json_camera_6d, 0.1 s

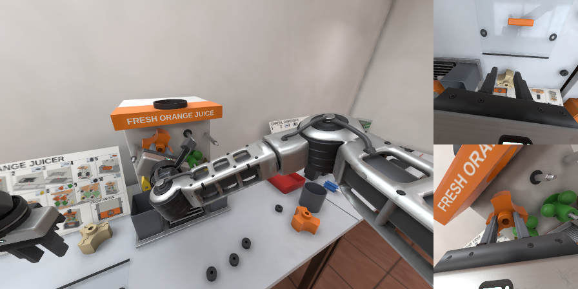R -170 15 433, -43 -39 82, 78 29 55, 33. L -368 236 317, -2 83 55, -97 12 -21, 36. Base. Camera 542, 0 -91 -42
{"right": {"position": [-0.170, 0.015, 0.433], "rotation": [0.451, -0.874, -0.182, 0.784, 0.290, 0.549], "gripper": 0.033}, "left": {"position": [-0.368, 0.236, 0.317], "rotation": [0.243, 0.540, -0.806, -0.970, 0.119, -0.213], "gripper": 0.036}, "base": [0.000, 0.000, 0.000]}

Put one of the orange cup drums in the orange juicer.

{"right": {"position": [-0.179, 0.007, 0.449], "rotation": [0.452, -0.873, -0.184, 0.782, 0.288, 0.552], "gripper": 0.000}, "left": {"position": [-0.368, 0.236, 0.316], "rotation": [0.243, 0.541, -0.805, -0.970, 0.119, -0.213], "gripper": 0.036}, "base": [0.000, 0.000, 0.000]}
